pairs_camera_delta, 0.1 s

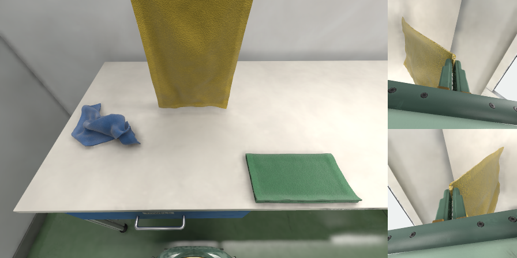R 126 -341 319, -1 -5 100, 1 100 5, 4. L -133 -339 318, 0 -6 100, 0 -100 -6, 4. Base. Head 0 52. Camera 1322, 0 -62 -79

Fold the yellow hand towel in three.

R: position x=+0 y=+26 z=+0 rotation rx=-1.9 ry=+0.0 rz=+0.0 grip=-4 | L: position x=+0 y=+25 z=+0 rotation rx=-2.0 ry=+0.0 rz=+0.0 grip=-4 | base forward=+0 left=+0 turn_left=+0.0 | head pan=-0.1 tilt=+0.0
